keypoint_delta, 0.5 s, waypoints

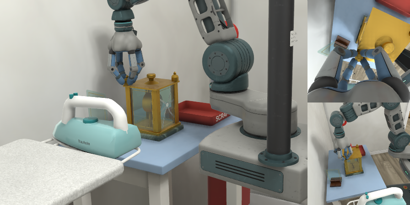R -104 367 1651, 1 100 0, 48 -1 -88, 19, tips 0 -18 157, 19 0 157, 0 20 157, -19 0 157. Base. Camera 560, -1 26 96, 100 4 0

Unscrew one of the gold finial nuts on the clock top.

R501499499503500485496500515t500511495i482501491m500482491r518500491 B500500500
